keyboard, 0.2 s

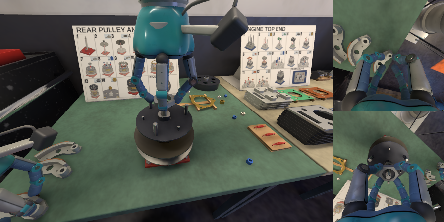R -4 111 184, -1 100 0, -100 -1 4, 36, tips 0 -24 123, 25 0 123, 0 26 123, -25 0 123. L -236 226 46, 1 100 -2, 98 -1 -21, 26, tips 0 19 123, 20 0 123, 0 -20 123, -19 0 123. Base. Head -9 38. Camera 271, 0 62 79, 100 0 0

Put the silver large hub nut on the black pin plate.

R> f18 x15
